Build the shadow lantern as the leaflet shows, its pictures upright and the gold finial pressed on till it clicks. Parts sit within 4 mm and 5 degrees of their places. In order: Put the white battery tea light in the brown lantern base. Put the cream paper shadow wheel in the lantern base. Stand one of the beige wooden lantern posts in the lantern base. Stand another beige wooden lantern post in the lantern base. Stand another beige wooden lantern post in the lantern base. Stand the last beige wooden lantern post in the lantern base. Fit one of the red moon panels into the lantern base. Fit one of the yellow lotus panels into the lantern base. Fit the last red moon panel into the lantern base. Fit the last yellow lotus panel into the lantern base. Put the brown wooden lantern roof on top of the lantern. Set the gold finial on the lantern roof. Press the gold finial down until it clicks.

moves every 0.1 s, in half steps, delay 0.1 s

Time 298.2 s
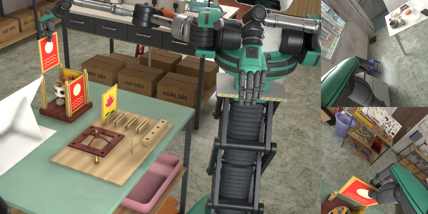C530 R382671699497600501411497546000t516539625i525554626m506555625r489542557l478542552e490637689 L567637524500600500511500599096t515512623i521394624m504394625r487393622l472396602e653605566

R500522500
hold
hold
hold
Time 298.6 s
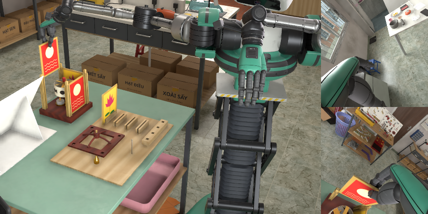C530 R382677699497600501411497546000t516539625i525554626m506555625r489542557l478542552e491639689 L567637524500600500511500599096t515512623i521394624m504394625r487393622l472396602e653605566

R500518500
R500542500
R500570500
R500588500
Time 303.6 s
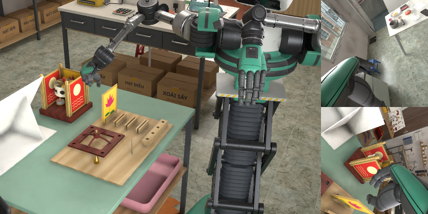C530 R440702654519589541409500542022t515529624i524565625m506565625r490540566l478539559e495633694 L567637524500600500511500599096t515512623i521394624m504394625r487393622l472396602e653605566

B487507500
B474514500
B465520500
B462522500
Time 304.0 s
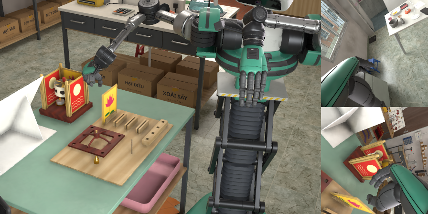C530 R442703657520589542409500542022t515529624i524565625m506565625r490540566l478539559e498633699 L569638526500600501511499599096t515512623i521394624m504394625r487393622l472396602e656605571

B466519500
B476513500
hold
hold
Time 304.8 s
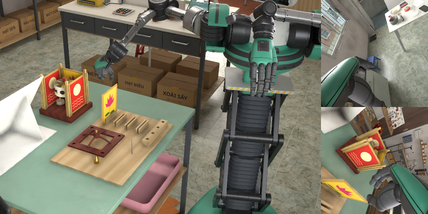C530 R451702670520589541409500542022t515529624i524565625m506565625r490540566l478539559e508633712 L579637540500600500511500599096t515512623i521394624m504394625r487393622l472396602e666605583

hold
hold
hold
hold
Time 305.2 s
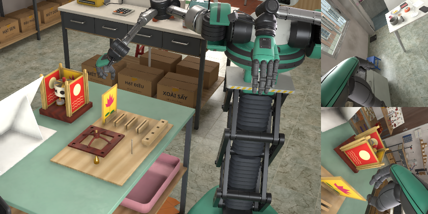C530 R452702672519589541409500542022t515529624i524565625m506565625r490540566l478539559e508633712 L580636542500600500511500599096t515512623i521394624m504394625r487393622l472396602e666605584

R500514500
R500528500
R500538500
R500534498
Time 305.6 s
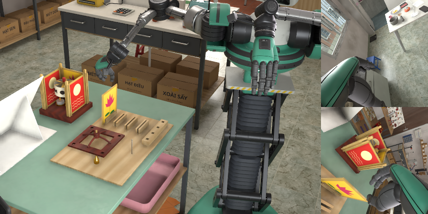C530 R452705671520589541410500543022t515529624i524565625m506565625r490540566l478539559e507633711 L580637541500600500511500599096t515512623i521394624m504394625r487393622l472396602e666605583

R500522498
hold
hold
hold
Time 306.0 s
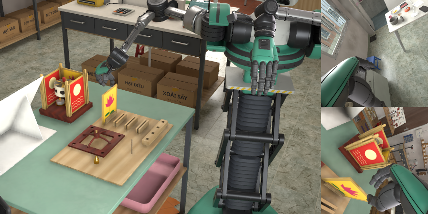C530 R452710671520589541409500542022t515529624i524565625m506565625r490540566l478539559e506634710 L580637541500600500511500599096t515512623i521394624m504394625r487393622l472396602e666605583

hold
hold
R500500502
hold
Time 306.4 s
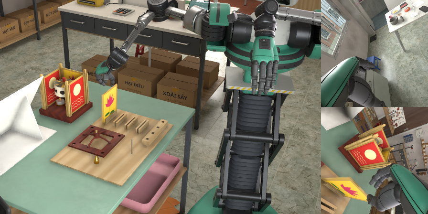C530 R452709671519589541409500542022t515529624i524565625m506565625r490540566l478539559e506634710 L580637541500600500511500599096t515512623i521394624m504394625r487393622l472396602e666605583

hold
hold
R504516499
R506534499t500502500i500497500m500497500
R506546499500502500500i500499500m500498500
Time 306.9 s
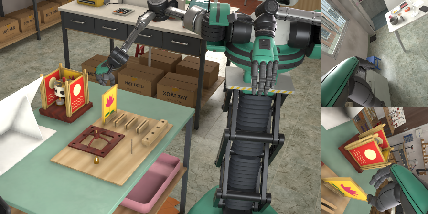C530 R452710671519589541409500543022t515529624i524565625m506565625r490540566l478539559e506634710 L580637541500600500511500599096t515512623i521394624m504394625r487393622l472396602e666605583

R504544499t500507499i499497499m500497499r500501498l501500498
R502536500t500503500i500497500m500497500r501500500l501500500e492512491
R502526502t500503499m500498499
R502514500t500499500i501500500m500499500r500500501
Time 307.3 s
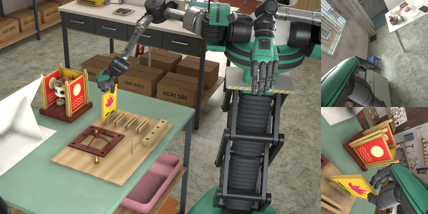C530 R453719671520589541410500543014t515533624i523562625m506562625r490540565l479539558e504636707 L580637541500600500511500599096t515512623i521394624m504394625r487393622l472396602e666605583

R500506500t500501500i500499500m500499500
Rt500505499i499498499m500497499r499500498l500500498
Rt500502500i500497500m500497500r500500501l500499500
Rt499502500i500496500m500496500r500500501l500500501
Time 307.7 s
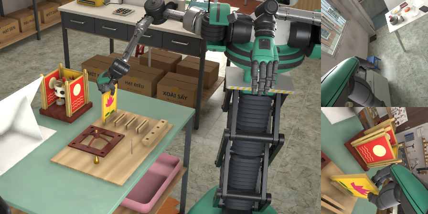C530 R453721672520589541410500543011t516535624i524561625m506560625r490540565l479539559e503636707 L580637541500600500511500599096t515512623i521394624m504394625r487393622l472396602e666605583

Rt499501501m500497501l500500501
Ri500496500m500496500
Rt500503500i500496500m500496500
Rt500504500i500496500m500495500
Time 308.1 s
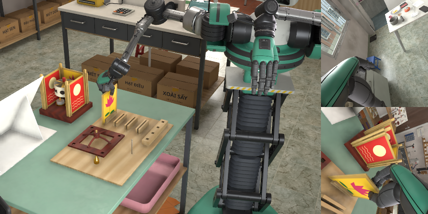C530 R453721671520589541410500543004t515537624i524557625m506556625r490540566l479539560e503636707 L580637541500600500511500599096t515512623i521394624m504394625r487393622l472396602e666605583

Rt500499500i500495500m500500501
Rt501503499i499499499m500499499r500500499
Rt501508497i499498499m500498498r500500497l500500498
Ri499499499
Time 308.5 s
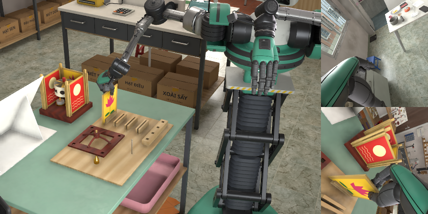C530 R453721671520589541410500543002t515536625i524553626m506554626r490540566l479539560e503636707 L580637541500600500511500599096t515512623i521394624m504394625r487393622l472396602e666605583

Ri500497499m500497499r500500497l501500497
Rr500500497
R502498500r500500497l501501498
R500492500r500500497l500500498
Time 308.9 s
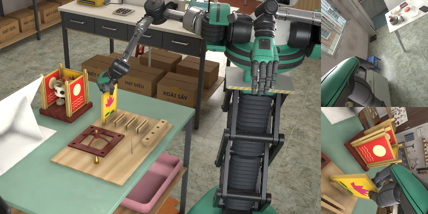C530 R453721672520589541410500543001t515538624i524554625m507554625r490540562l479539556e503636707 L580637541500600500511500599096t515512623i521394624m504394625r487393622l472396602e666605583

R500482500
R500466500r500501498l500500498
R502454500
R502456502
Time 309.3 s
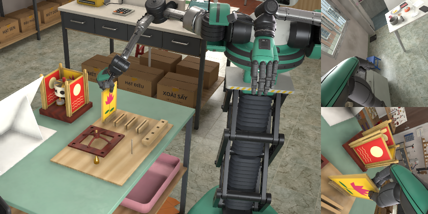C530 R453717671520589541410500543001t515538624i524554625m507554625r490541559l479540554e504635708 L580637541500600500511500599096t515512623i521394624m504394625r487393622l472396602e666605583

R502466502i499497499m499496498r500501498l500501499
R500480500
hold
hold
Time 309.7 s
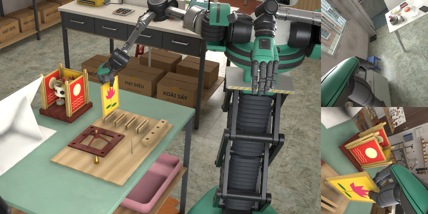C530 R453711671520589541410500543000t515538624i524554625m506554625r490542558l478541553e506634710 L580637541500600500511500599096t515512623i521394624m504394625r487393622l472396602e666605583

hold
R500474500
R500446500e512496514
R496414501500496500500e520492521
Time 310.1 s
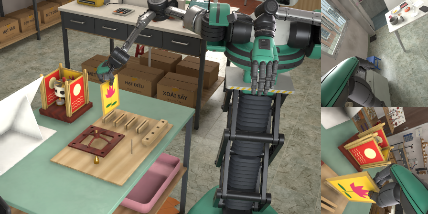C530 R453707671520589541410500543000t515538624i524554625m506554625r490542557l478541553e506633710 L580637541500600500511500599096t515512623i521394624m504394625r487393622l472396602e666605583

R492396501500492500500e519472517
R482388503502484502500e521454515
R470394501500476502500
R460414501500468500500
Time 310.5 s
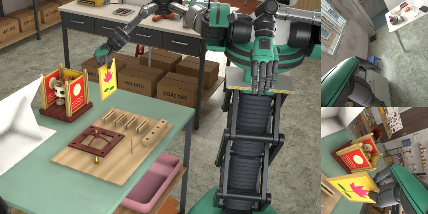C530 R450687672516589542407499536000t515538624i524554625m506554625r490542557l478541553e510628714 L580637541500600500511500599096t515512623i521394624m504394625r487393622l472396602e666605583

R454434502500462500500
R450456504500460502500e517506517
R450472504500460502500e515514516
R450478504498460502500
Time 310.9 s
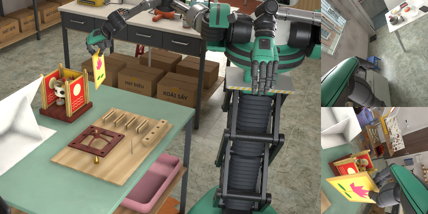C530 R440675672504589545401500511000t515538624i524554625m506554625r490542557l478541553e514625717 L580637541500600500511500599096t515512623i521394624m504394625r487393622l472396602e666605583

R450480504498460502500
R450480504499460504500
R450482504499460504500
R450482504498460502500
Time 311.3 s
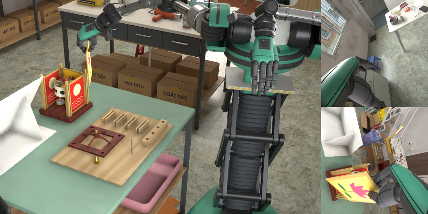C530 R429671673491589544402498483000t515538624i524554625m506554625r490542557l478541553e516627719 L580637541500600500511500599096t515512623i521394624m504394625r487393622l472396602e666605583

R450482504498460502500
R450482504498460502500
R450482504498460502500
R450480504498460502500
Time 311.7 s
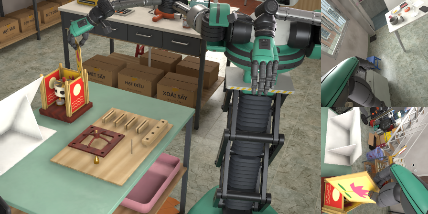C530 R419667674479590539410498456000t515538624i524554625m506554625r490542557l478541553e517628719 L580637541500600500511500599096t515512623i521394624m504394625r487393622l472396602e666605583

R450480504498460502500
R450480504498460502500t500506499i499496499m500497499r499501500
R450482504500460502500
R450482504501460504500
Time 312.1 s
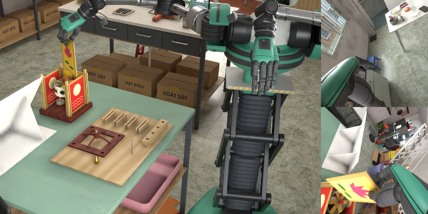C530 R408663674468590530426496433000t515538624i524554626m506554625r490542557l478541553e514631717 L580637541500600500511500599096t515512623i521394624m504394625r487393622l472396602e666605583

R448482506500460502500
R448482506498460502500
R450488506498460502500
R456512505500464502500
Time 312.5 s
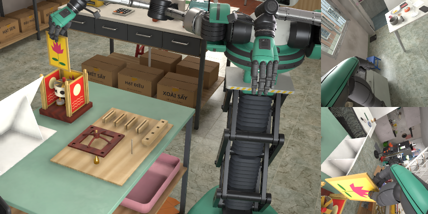C530 R397660675460590519448495415000t515538624i524554626m506554626r490542558l478541553e506635711 L580637541500600500511500599096t515512623i521394624m504394625r487393622l472396602e666605583

R464538504500470502500
R478552502
R490548502500494502500
R500530502
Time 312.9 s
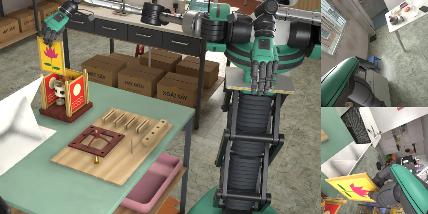C530 R391667675457589512463495407000t515538624i524554626m506554626r490542558l478541553e499638701 L580637541500600500511500599096t515512623i521394624m504394625r487393622l472396602e666605583

hold
hold
hold
R500504500502506500500
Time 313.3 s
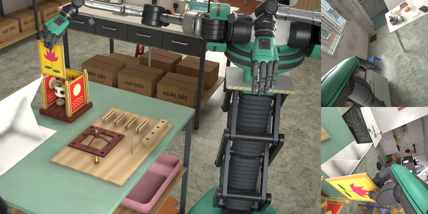C530 R391670675456589512463494407000t515538625i524554626m506554626r490542558l478541553e500640702 L580637541500600500511500599096t515512623i521394624m504394625r487393622l472396602e666605583

R500512500502510500500
R500526500
R500538502500504500500
R500534500
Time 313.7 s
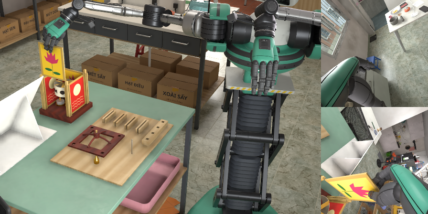C530 R391673676457589515459495409000t515538625i524554626m506554626r490542558l478541553e500641703 L580637541500600500511500599096t515512623i521394624m504394625r487393622l472396602e666605583

R500522500
hold
hold
hold
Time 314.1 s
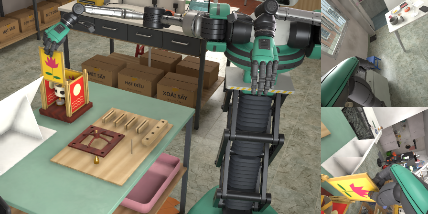C530 R391678676457589515458495409000t515538625i524554626m506554626r490542558l478541553e501643703 L580637541500600500511500599096t515512623i521394624m504394625r487393622l472396602e666605583

R502518500
R500542500
R500570500
R500588500
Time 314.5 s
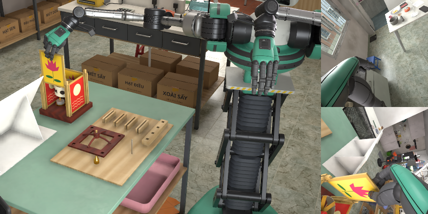C530 R391683675457589515458495409000t515538625i524554626m506554626r490542558l478541553e501644703 L580637541500600500511500599096t515512623i521394624m504394625r487393622l472396602e666605583

R500600500
R500600500
R502600500
R502596500
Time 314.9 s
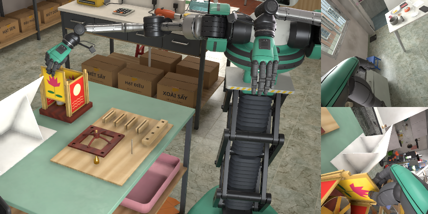C530 R391703676457589515458495409000t515538625i524554626m506554626r490542558l478541553e501652702 L580637541500600500511500599096t515512623i521394624m504394625r487393622l472396602e666605583

R500574500
R500544498
R502520500
hold
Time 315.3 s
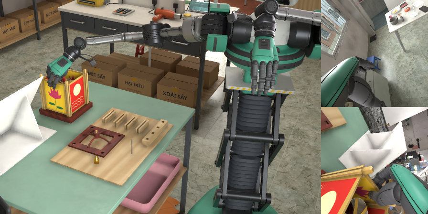C530 R390716675457589515458495409000t515538624i524553626m506554626r490542558l478541553e501659697 L580637541500600500511500599096t515512623i521394624m504394625r487393622l472396602e666605583

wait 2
Rt501505499i499497499m500497499
Rt500502500i500499500m500499500
Rt500499500i500501500m500501500
Rt500499500i500502500m500502500
Rt500498500i500502500m500502500
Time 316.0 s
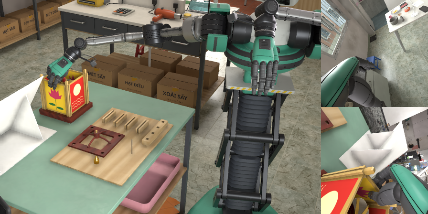C530 R391717676457589515458495409002t514537625i524554626m507555626r490542558l478541553e501660697 L580637541500600500511500599096t515512623i521394624m504394625r487393622l472396602e666605583

Rt500498500i500503500m500503500
Rt500495500i500506500m500506500r500499501l500500501
Ri500506500r500500503l500499504
Rt501497500r500500504
Rr500500504l500500503
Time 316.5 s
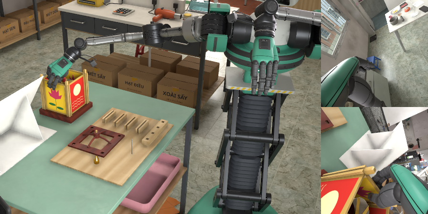C530 R391717676457589515458495409012t514533625i524560626m507560626r490542559l478540554e501660697 L580637541500600500511500599096t515512623i521394624m504394625r487393622l472396602e666605583

Rr500500503l501500502
hold
R500496500r500500502l500500502
R500484500l500500501
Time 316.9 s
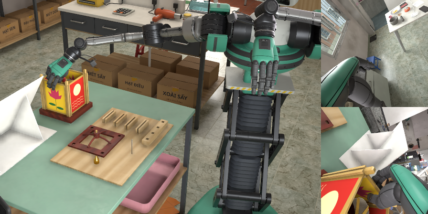C530 R391717676457589515458495409015t515532625i524562626m507562626r490542563l479540558e501660697 L580637541500600500511500599096t515512623i521394624m504394625r487393622l472396602e666605583

R500464500l500500501
R500436502r500499501
R500412500t500499500i500501500m500501500l501499501
R506396497500502498500t500493500i500507500m500507500
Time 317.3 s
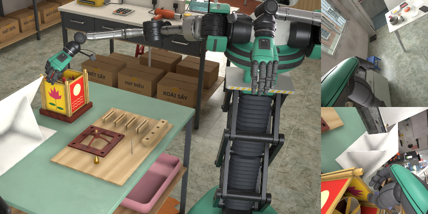C530 R391708676457589515458495409015t515532625i524562626m507562626r490541565l478540559e501657699 L580637541500600500511500599096t515512623i521394624m504394625r487393622l472396602e666605583

R515398493500506498500t500488500i500512500m500512500r500499501
R542432485495518495500t500487500i500513500m500513500
R569476475490528491500m500509499
R584514468486534490500
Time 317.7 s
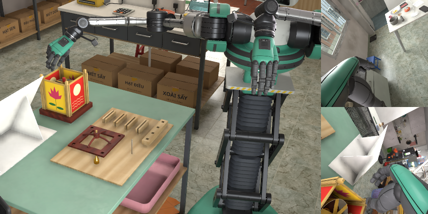C530 R396691673461590517451495413039t515520625i524574626m507574626r490540566l479539560e504648707 L580637541500600500511500599096t515512623i521394624m504394625r487393622l472396602e666605583

R586534468486534488500
R583546464486534488500
R580550458486536486500
R575552453486536486500
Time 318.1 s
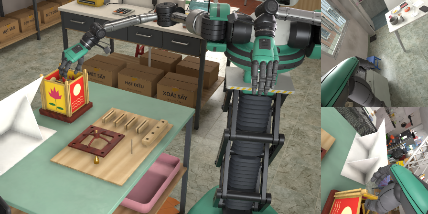C530 R414699667471594517431492428044t515518625i524576626m507577625r490540566l479539560e515644718 L580637541500600500511500599096t515512623i521394624m504394625r487393622l472396602e666605583

R569552448486536488500
R563550441486536488500e498510498
R556550436486536488500e484496488
R551550429486536488500e470504477
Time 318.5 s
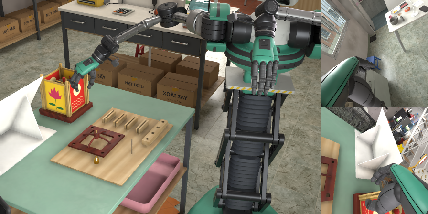C530 R428709655483598513415492448044t515518625i524576626m507577625r490540566l479539560e517645720 L580636541500600500511500599096t515512623i521394624m504394625r487393622l472396602e666605583

R546554424486536486500e469528469 Le500506498
R541550416486536488500e465544459
R539550417486534488500e462540452
R537554419488534488500e461536448
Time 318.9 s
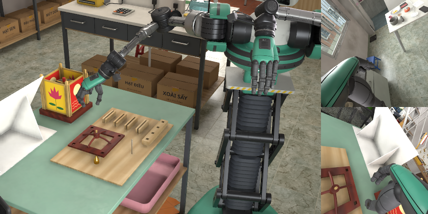C530 R437720639493600506404495472044t515518625i524576626m507577625r490540566l479539560e511649714 L580636541500600500511500599096t515512623i521394624m504394625r487393622l472396602e666605583

R534556425488530490500e463530445
R522556452493520493500e472522456
R511548478497510496500
R503528495
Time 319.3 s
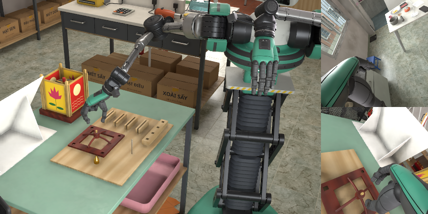C530 R443731627500600501401500490044t515518625i524576626m507577625r490540566l479539560e504655704 L580637541500600500511500599096t515512623i521394624m504394625r487393622l472396602e666605583

R502510500
hold
hold
R500516498
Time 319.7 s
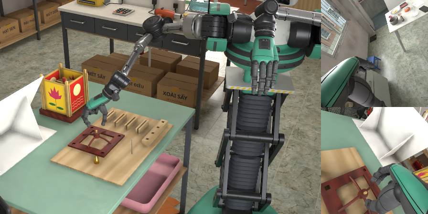C530 R444734626500600501400500490044t515518625i524576626m507577625r490540566l479539560e503656702 L580637541500600500511500599096t515512623i521394624m504394625r487393622l472396602e666605583

R501534496t500505499i500496499m500498500
R502544498i500495499m500496500
R502542500t500504500i500496500
R500534500498500500500t500502500i500500501m499500500
